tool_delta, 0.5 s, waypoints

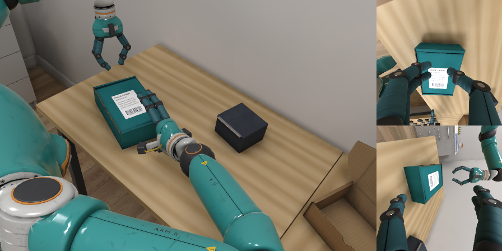R -49 595 589, -47 37 81, -19 -93 31, 126, tips 0 -75 146, 12 74 147, -12 74 147. L -187 611 861, 10 98 -15, 86 -1 51, 30, tips 0 24 145, 12 -23 147, -12 -23 146. Base. Camera 768, 6 71 70, 100 -8 0

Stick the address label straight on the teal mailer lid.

R500500500t500499500i500499500m500499500 L545501478500500500501t500500500i500500499m500501500 B500500500
